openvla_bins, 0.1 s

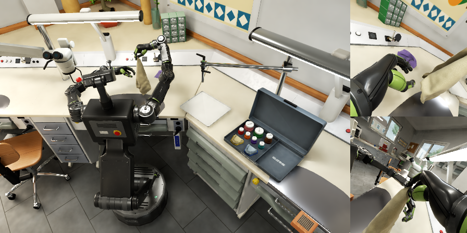R -277 -423 1705, -51 74 44, -85 -33 -42, 0, tips 13 59 117, 23 51 123, 4 42 118, -10 43 56, -22 42 51. L -343 -336 1876, 85 52 0, -41 67 -62, 27, tips 15 -26 124, 23 -67 126, 6 -68 125, -10 -40 66, -22 -39 59. Base. Camera 1235, -6 -70 -71

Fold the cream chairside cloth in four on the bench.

128 128 128 128 128 128 0 128 128 128 128 128 128 128 128 128 128 128 128 128 128 128 132 129 126 128 130 131 71 128 128 128 128 128 128 128 128 128 128 128 128 128 128 128 128 128 128
